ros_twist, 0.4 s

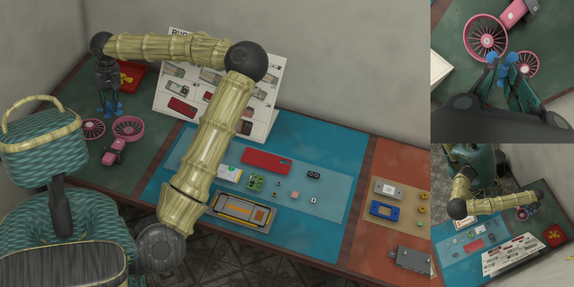R 671 -145 117, 1 -1 -100, 0 100 -1, 18. Base. Camera -806 -107 1388, 69 -19 -70, -21 -98 6

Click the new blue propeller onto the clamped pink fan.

twist: {linear: {x: -0.088, y: -0.117, z: -0.053}, angular: {x: 0.00, y: 0.00, z: 0.00}}
gripper: {position: 0.000}
cmd_vel: {linear: {x: 0.000, y: 0.000}, angular: {z: 0.000}}
